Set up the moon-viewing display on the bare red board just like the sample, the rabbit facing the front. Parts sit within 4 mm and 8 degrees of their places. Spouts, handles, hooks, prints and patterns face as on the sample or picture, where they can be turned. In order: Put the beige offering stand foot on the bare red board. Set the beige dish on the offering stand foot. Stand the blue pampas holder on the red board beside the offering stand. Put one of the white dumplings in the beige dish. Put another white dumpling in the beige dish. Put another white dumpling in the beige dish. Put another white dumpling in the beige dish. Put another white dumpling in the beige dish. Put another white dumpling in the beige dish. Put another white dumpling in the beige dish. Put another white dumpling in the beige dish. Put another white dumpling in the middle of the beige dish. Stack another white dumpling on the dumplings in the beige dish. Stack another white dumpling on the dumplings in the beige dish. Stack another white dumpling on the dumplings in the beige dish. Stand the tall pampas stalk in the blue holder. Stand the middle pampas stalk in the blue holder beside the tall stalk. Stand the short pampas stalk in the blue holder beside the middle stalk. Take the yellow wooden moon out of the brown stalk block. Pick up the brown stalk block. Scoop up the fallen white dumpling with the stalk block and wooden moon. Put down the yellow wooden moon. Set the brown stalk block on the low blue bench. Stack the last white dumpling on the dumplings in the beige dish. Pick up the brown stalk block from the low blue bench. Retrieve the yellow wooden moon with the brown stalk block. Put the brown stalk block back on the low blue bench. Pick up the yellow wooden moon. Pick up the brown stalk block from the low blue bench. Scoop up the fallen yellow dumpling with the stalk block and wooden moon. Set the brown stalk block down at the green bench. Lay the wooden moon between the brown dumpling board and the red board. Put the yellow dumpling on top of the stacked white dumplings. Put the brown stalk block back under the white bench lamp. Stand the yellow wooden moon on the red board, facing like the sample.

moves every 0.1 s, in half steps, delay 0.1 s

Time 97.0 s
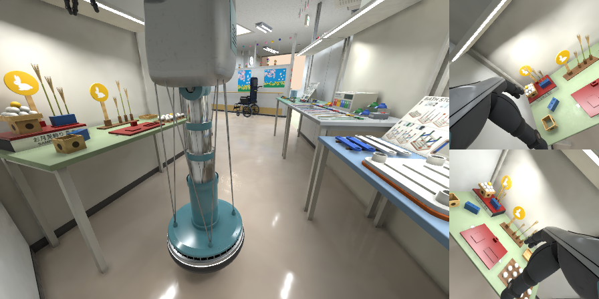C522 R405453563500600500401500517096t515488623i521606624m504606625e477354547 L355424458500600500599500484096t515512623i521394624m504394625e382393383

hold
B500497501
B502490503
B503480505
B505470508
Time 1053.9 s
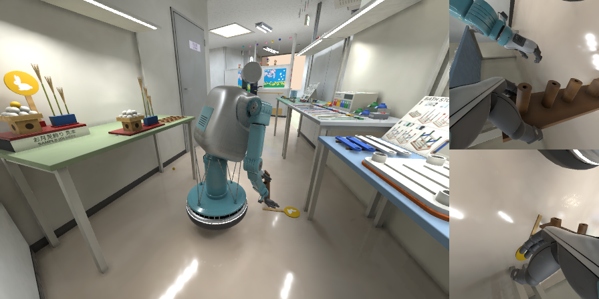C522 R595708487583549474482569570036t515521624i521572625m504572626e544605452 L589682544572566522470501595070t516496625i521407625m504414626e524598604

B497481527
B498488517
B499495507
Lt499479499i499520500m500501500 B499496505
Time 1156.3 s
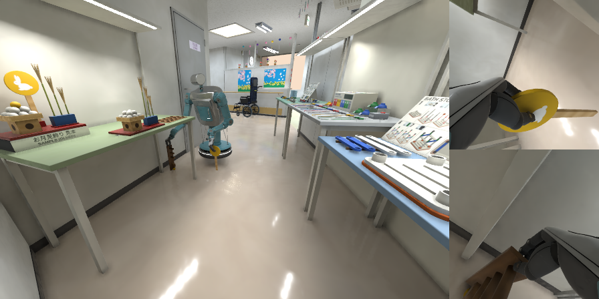C522 R321676726499600502412498548006t517534624i523554626m505555625e370605777 L471668664549586485529500596003t517466625i525449625m504447625e510602736

R514498491e494498499
R516498491500500500500e499500496
R516498493
R516498491
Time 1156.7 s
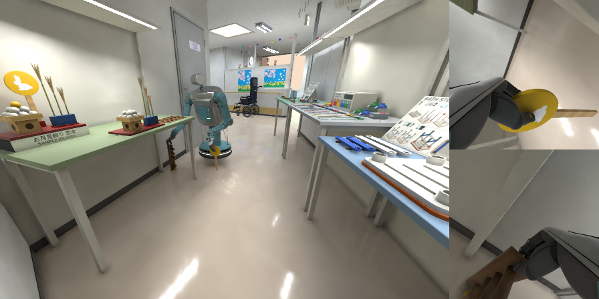C522 R325676724498600502412497548006t517534624i523554626m505555625e369605777 L471668664549586485529500596003t517466625i525449625m504447625e510602736

R518498491
R516498491
R516498491
R516498491
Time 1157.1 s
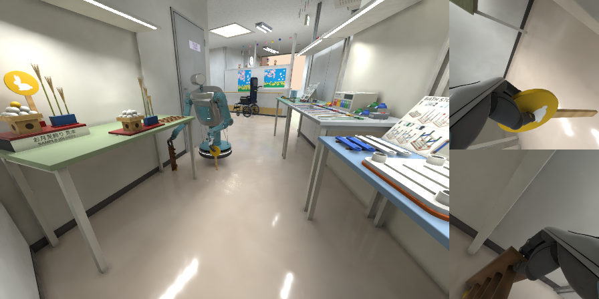C522 R328676722498600502412497548006t517534624i523554626m505555625e370605776 L471668664549586485529500596003t517466625i525449625m504447625e510602736

R516498491
R516498493
R516498491
R518498491
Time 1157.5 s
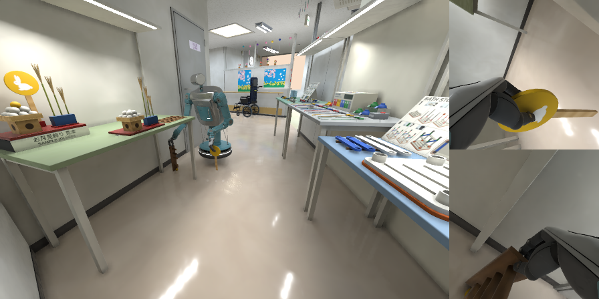C522 R332676720498600502412497548006t517534624i523554626m505555625e372606774 L471668664549586485529500596003t517466625i525449625m504447625e510602736

R516498491
R516498493
R516498491
R516498491
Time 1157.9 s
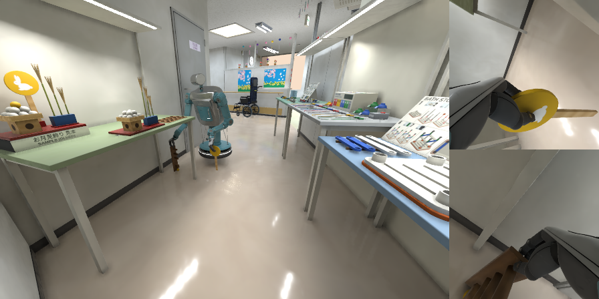C522 R335676718498600502412497548006t517534624i523554626m505555625e374606773 L471668664549586485529500596003t517466625i525449625m504447625e510602736

R516498491
R516498491
R516498491
R516500491
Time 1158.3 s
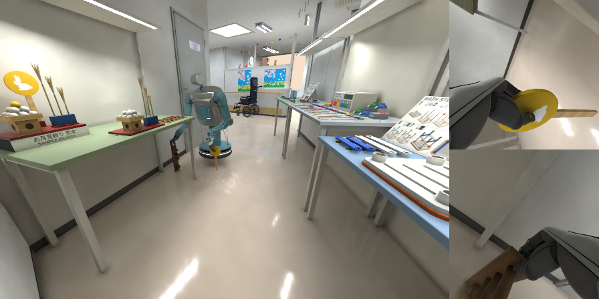C522 R339676716498600502412497548006t517534624i523554626m505555625e376606772 L471668664549586485529500596003t517466625i525449625m504447625e510602736

R516500493
R516498493
R513498495
R511498494
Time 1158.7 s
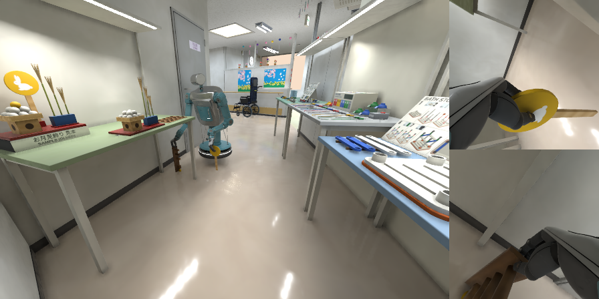C522 R342676715498600502412497548006t517534624i523554626m505555625e378606770 L471668664549586485529500596003t517466625i525449625m504447625e510602736

R507498495i496479489m500490494
R507498497
R505498497
R505498497
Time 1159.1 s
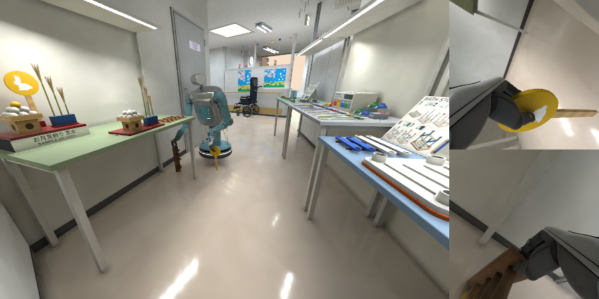C522 R344676714498600502412497548006t517534624i522554625m505555625e379606769 L471668664549586485529500596003t517466625i525449625m504447625e510602736

hold
R502498500
hold
hold
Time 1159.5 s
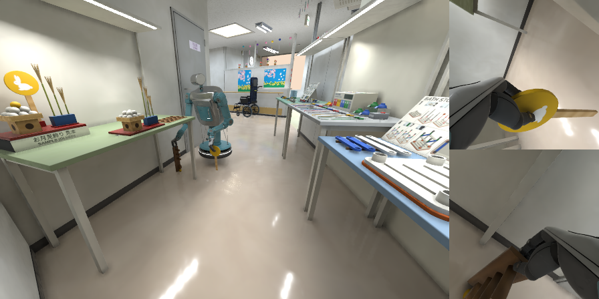C522 R344676714498600502412497548006t517534624i522554625m505555625e379606769 L471668664549586485529500596003t517466625i525449625m504447625e510602736

hold
R502498509500494500500
R507498516500490500500
R509498514500492500500
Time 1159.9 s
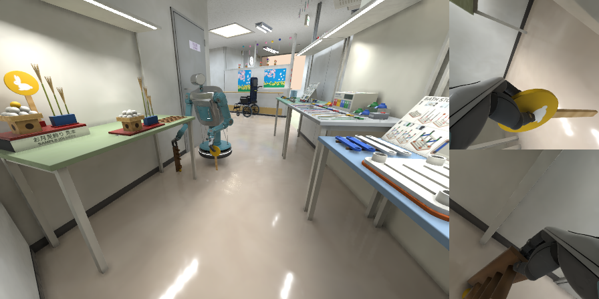C522 R345676715498600502411497545006t517534624i522554625m505555625e379606770 L471668664549586485529500596003t517466625i525449625m504447625e510602736

R511498508498494498500
R510500502
R511498498
R513498495
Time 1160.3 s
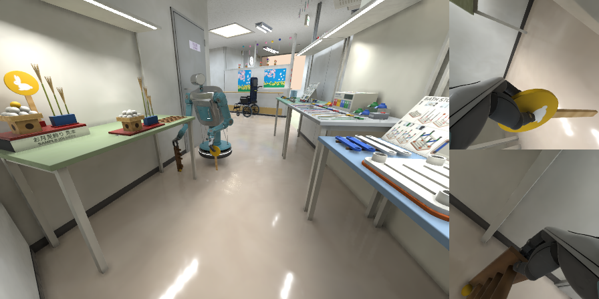C522 R347676716499600502409498542006t517534624i522554625m505555624e380607774 L471668664549586485529500596003t517466625i525449625m504447625e510602736

R516498493t503530486
R520500490
R521498488e504498489
R520498490e502498488
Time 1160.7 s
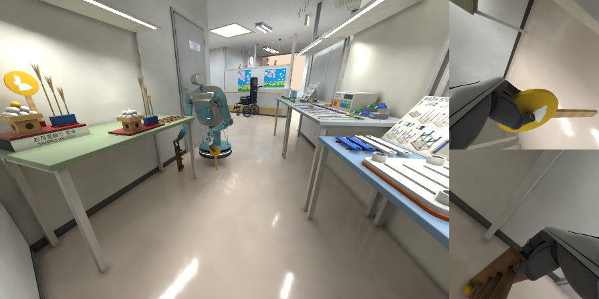C522 R350676715499600502409498542006t517534624i522554625m505555624e382607773 L471668664549586485529500596003t517466625i525449625m504447625e510602736

R520498490
R523498488
R521498488
R520498490
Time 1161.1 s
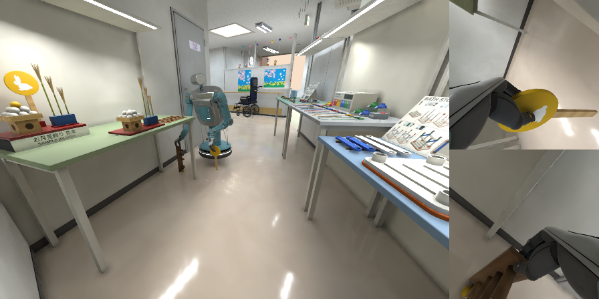C522 R355676712499600502409498542006t517534624i522554625m505555624e383606771 L471668664549586485529500596003t517466625i525449625m504447625e510602736

R520498490
R520498490
R520498490e500498488
R520498490e494498489
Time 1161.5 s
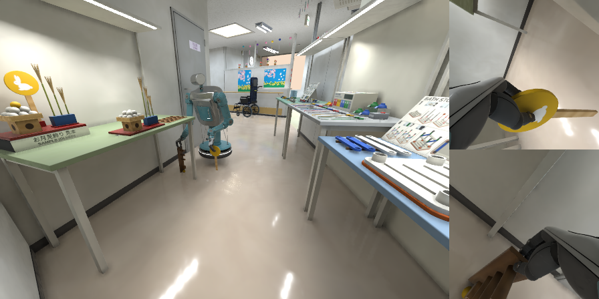C522 R359676710499600502409498542006t517534624i522554625m505555625e386606769 L471668664549586485529500596003t517466625i525449625m504447625e510602736

R520498490e496498487
R521498488e498498487
R523498488e501498486
R520498490e500498488
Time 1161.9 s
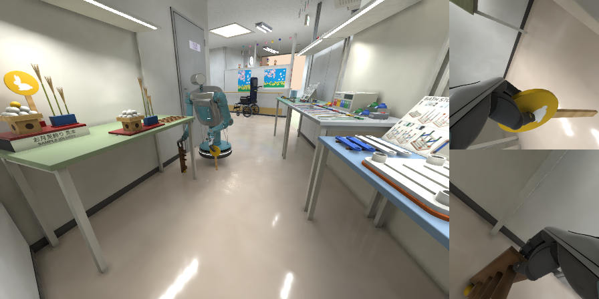C522 R363676708499600502409498542006t517534624i522554625m505555624e385606766 L471668664549586485529500596003t517466625i525449625m504447625e510602736

R520498490e500498488
R520498490e501496486
R520498490e501496486
R520498490e501496484
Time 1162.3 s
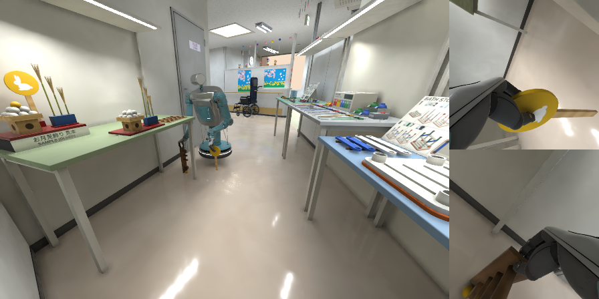C522 R368676706499600502409498542006t517534624i522554625m505555624e385605763 L471668664549586485529500596003t517466625i525449625m504447625e510602736

R521498488e501496484
R523498488e503496484
R522498490e503496484
R520498490e503496484
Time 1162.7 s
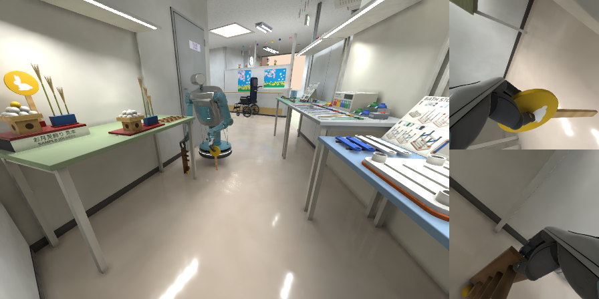C522 R373676703499600502409498542006t517534624i522554625m505555624e386604760 L471668664549586485529500596003t517466625i525449625m504447625e510602736

R520498490e503496484
R520498490t502530486m500491496e504496482
R520498490e504494482
R521498488e506494483
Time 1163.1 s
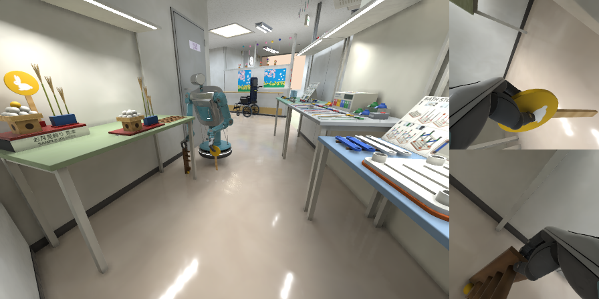C522 R377676701499600502409498542006t516534624i522554625m505555625e387603757 L471668664549586485529500596003t517466625i525449625m504447625e510602736

R520498490e506494483
R520498490e506494483
R520498490e506492481
R522498490e508492481
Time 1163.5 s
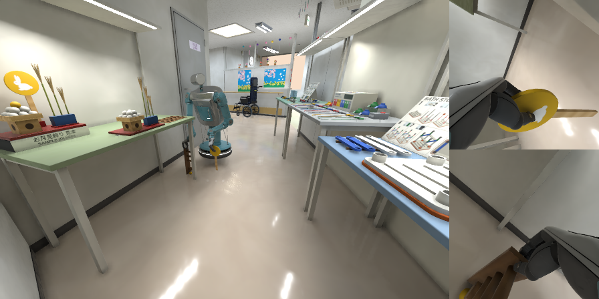C522 R381676699499600502409498542006t516534624i522554625m505555625e388601753 L471668664549586485529500596003t517466625i525449625m504447625e510602736

R521498488e508492481
R521498488e508492481
R520498490e508492481
R520498490e510490482
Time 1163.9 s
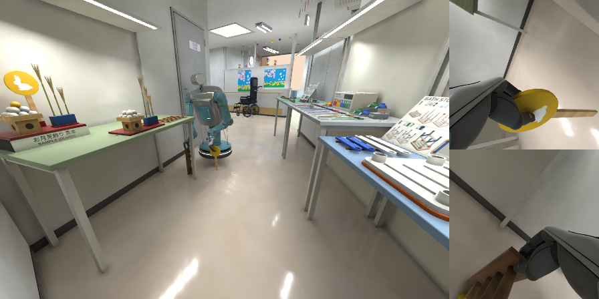C522 R385676697499600502410499543006t516534624i522554625m505555625e390600749 L471668664549586485529500596003t517466625i525449625m504447625e510602736

R526496485e515488475 Lt502473488m501508496
R530492482e523484468
R535490478e530478461
R539488477e538472455
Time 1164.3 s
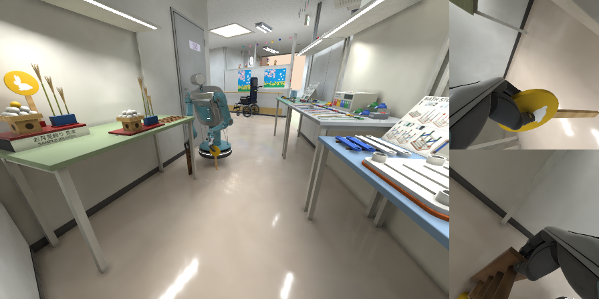C522 R388677696503600499411503546006t516533624i522554625m505555625e389599748 L471668664549586485529500596003t516466624i525449625m505446625e510602736

R542488476e543470449
R539488477e548468446
R542488476e550466445
R547488471e554468446
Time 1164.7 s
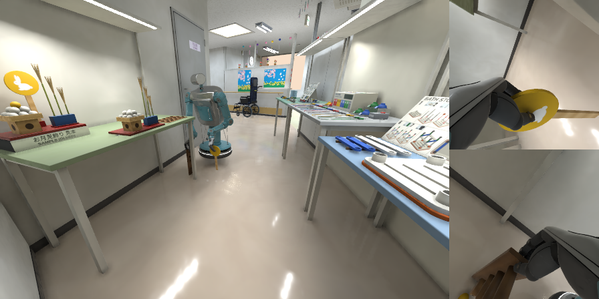C522 R388677696504600499413504548006t515533624i522553625m505555625e388598746 L471668664549586485529500596003t516466624i525449625m505446625e510602736

R553486468e556468446
R558486465e558466446
R560486463e560466447
R563486462e559466449
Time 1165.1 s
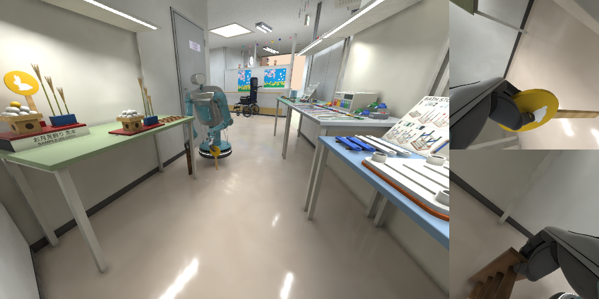C522 R388678697501600500413501549006t515533624i522553625m505555624e388597744 L471668664549586485529500596003t516466624i525449625m505446625e510602736

Re561468451
hold
hold
R500500500500500500500
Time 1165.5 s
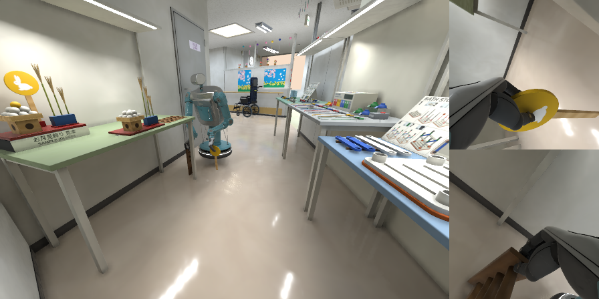C522 R388678697501600501413500549006t515533624i522553625m505555624e388596743 L471668664549586485529500596003t516466624i525449625m505446625e510602736

L500502500
hold
hold
hold
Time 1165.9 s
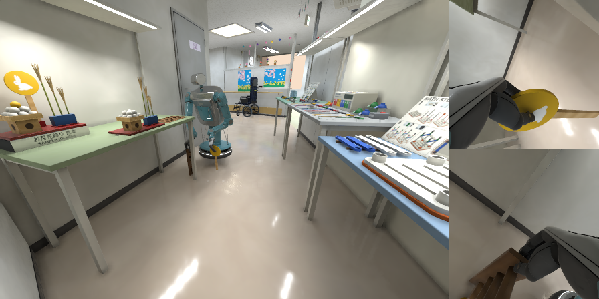C522 R388678696502600499413503550006t515533624i522553625m505555625e386597745 L471668664549586485529500596003t516466624i525449625m505446625e510602736

R495498503 Lt503473489m500508496
R491492504e486498499
R486488507e475500503
R482486509e470502508
